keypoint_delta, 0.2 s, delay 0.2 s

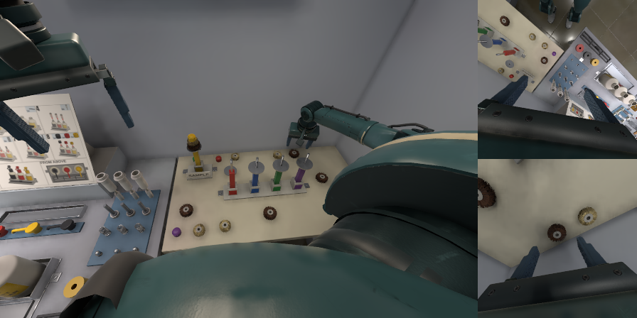R 266 537 588, 5 97 24, -98 0 22, 74. L -242 173 223, 0 100 0, -85 0 -52, 110. Base. Head -31 47. Camera 622, 0 73 68, 100 0 0

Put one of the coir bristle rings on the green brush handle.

R502536508 L500500500 B500500500
